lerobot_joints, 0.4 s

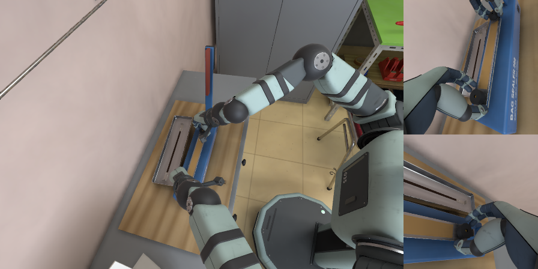R joints 125 1 52 77 66 -5 7, 604 -74 103, 0 0 -100, 92 -40 0, 37, tips 12 14 104, 20 64 105, 5 65 105, -8 33 56. L joints 132 34 46 100 34 -9 -51, 565 143 106, 0 -1 -100, -86 52 0, 37, tips 13 -14 104, 20 -64 106, 5 -64 105, -8 -34 55. Torso joints 609. Base. Camera 374 297 734, 30 -46 -83, -90 -42 -9
{"right_j1.pos": 124.8, "right_j2.pos": 0.8, "right_j3.pos": 52.2, "right_j4.pos": 77.5, "right_j5.pos": 66.4, "right_j6.pos": -4.8, "right_j7.pos": 7.3, "right_grip.pos": 46, "right_thumb_x.pos": 12.2, "right_thumb_y.pos": 14.3, "right_thumb_z.pos": 104.3, "right_index_x.pos": 19.8, "right_index_y.pos": 63.8, "right_index_z.pos": 105.3, "right_middle_x.pos": 5.3, "right_middle_y.pos": 64.5, "right_middle_z.pos": 105.1, "right_ring_x.pos": -8.3, "right_ring_y.pos": 33.5, "right_ring_z.pos": 55.5, "left_j1.pos": 131.8, "left_j2.pos": 34.1, "left_j3.pos": 46.0, "left_j4.pos": 100.0, "left_j5.pos": 33.7, "left_j6.pos": -9.0, "left_j7.pos": -50.6, "left_grip.pos": 46, "left_thumb_x.pos": 13.1, "left_thumb_y.pos": -14.3, "left_thumb_z.pos": 104.5, "left_index_x.pos": 20.0, "left_index_y.pos": -64.4, "left_index_z.pos": 105.9, "left_middle_x.pos": 4.8, "left_middle_y.pos": -64.3, "left_middle_z.pos": 105.2, "left_ring_x.pos": -8.2, "left_ring_y.pos": -33.6, "left_ring_z.pos": 54.9, "t1.pos": 609.2, "forward.pos": 0.0, "left.pos": 0.0, "turn_left.pos": 0.0}

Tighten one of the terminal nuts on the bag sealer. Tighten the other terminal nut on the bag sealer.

{"right_j1.pos": 128.9, "right_j2.pos": 3.2, "right_j3.pos": 54.2, "right_j4.pos": 81.1, "right_j5.pos": 67.8, "right_j6.pos": -5.0, "right_j7.pos": 6.9, "right_grip.pos": 59, "right_thumb_x.pos": 12.2, "right_thumb_y.pos": 9.3, "right_thumb_z.pos": 104.3, "right_index_x.pos": 19.8, "right_index_y.pos": 69.8, "right_index_z.pos": 105.3, "right_middle_x.pos": 5.3, "right_middle_y.pos": 69.7, "right_middle_z.pos": 105.1, "right_ring_x.pos": -8.3, "right_ring_y.pos": 33.5, "right_ring_z.pos": 55.0, "left_j1.pos": 136.4, "left_j2.pos": 35.1, "left_j3.pos": 46.7, "left_j4.pos": 102.2, "left_j5.pos": 35.8, "left_j6.pos": -10.2, "left_j7.pos": -48.8, "left_grip.pos": 58, "left_thumb_x.pos": 13.1, "left_thumb_y.pos": -9.3, "left_thumb_z.pos": 104.5, "left_index_x.pos": 20.0, "left_index_y.pos": -69.4, "left_index_z.pos": 104.9, "left_middle_x.pos": 5.8, "left_middle_y.pos": -69.3, "left_middle_z.pos": 105.2, "left_ring_x.pos": -8.2, "left_ring_y.pos": -33.6, "left_ring_z.pos": 55.0, "t1.pos": 609.4, "forward.pos": -0.1, "left.pos": 0.0, "turn_left.pos": 0.0}
